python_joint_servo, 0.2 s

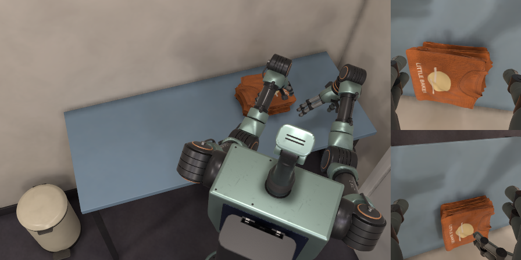R joints 55 -15 57 11 -113 -113, 624 -28 220, -8 31 -95, -63 72 29, 124, tips 0 -71 146, 12 70 147, -12 70 146. L joints 43 -13 77 -11 -109 -45, 638 145 197, 18 0 -98, -66 75 -12, 124, tips 0 71 146, 12 -70 147, -12 -70 147. Torso joints 756. Base. Camera -497 -5 1616, 50 22 -84, 41 -91 1
right.servo_j([0.958, -0.268, 0.990, 0.187, -1.966, -1.978])
right.gripper.move(0.124)
right.move_thumb(0.000, -0.071, 0.146)
right.move_index(0.012, 0.070, 0.147)
right.move_middle(-0.012, 0.070, 0.146)
left.servo_j([0.748, -0.222, 1.347, -0.200, -1.911, -0.790])
left.gripper.move(0.124)
left.move_thumb(0.000, 0.071, 0.146)
left.move_index(0.012, -0.070, 0.147)
left.move_middle(-0.012, -0.070, 0.147)
torso.move(0.756)
base.move(0.000, 0.000, 0.000)

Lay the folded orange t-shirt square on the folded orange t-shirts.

finish()
